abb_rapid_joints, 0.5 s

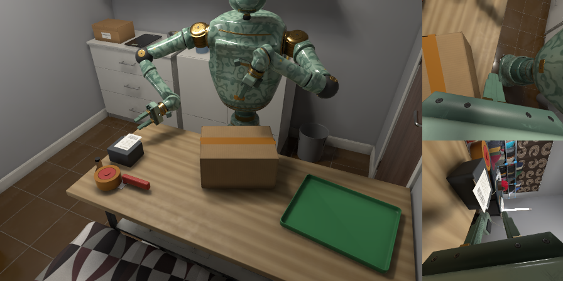R joints 69 62 -112 114 14 -109 64, 495 -408 112, 83 -51 -22, 24 -4 97, 40. L joints 76 37 -56 124 129 -112 26, 371 68 282, -4 -42 -91, -100 8 0, 0. Torso joints 343. Base. Camera 1528 366 919, -75 -29 -60, -34 94 -2
T_ROB_R: MoveAbsJ [68.7,61.7,-111.5,114.1,13.6,-108.6,64.2], vmax, fine, tool0;
T_ROB_R: g_MoveTo 40.3;
T_ROB_L: MoveAbsJ [76.0,36.6,-56.4,124.5,129.5,-112.2,25.9], vmax, fine, tool0;
T_ROB_L: g_MoveTo 0.0;
Set_torso [343.4];
Set_base [0.0,0.0,0.0];

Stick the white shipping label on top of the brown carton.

T_ROB_R: MoveAbsJ [70.0,61.5,-118.6,116.6,0.6,-104.4,70.2], vmax, fine, tool0;
T_ROB_L: MoveAbsJ [76.1,36.6,-56.4,124.5,129.6,-112.2,25.9], vmax, fine, tool0;
T_ROB_L: g_MoveTo 0.3;
Set_base [0.2,0.1,0.0];
